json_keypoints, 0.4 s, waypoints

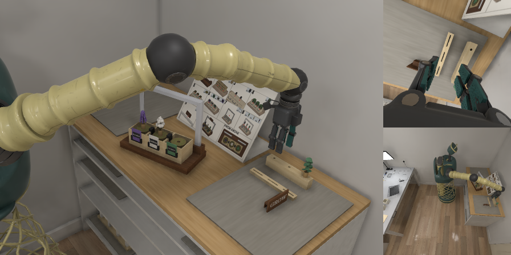R 856 -580 180, -1 0 -100, 100 6 -1, 48. Base. Camera -118 -1201 915, 57 63 -53, 76 -65 4
{"arm": {"points": [857.3, -580.1, 299.7, 822.3, -582.3, 180.0, 890.5, -578.1, 179.5]}, "base": [0.0, 0.0, 0.000]}

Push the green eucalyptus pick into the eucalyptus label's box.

{"arm": {"points": [918.2, -646.8, 282.8, 884.3, -647.2, 162.7, 952.7, -646.4, 162.9]}}
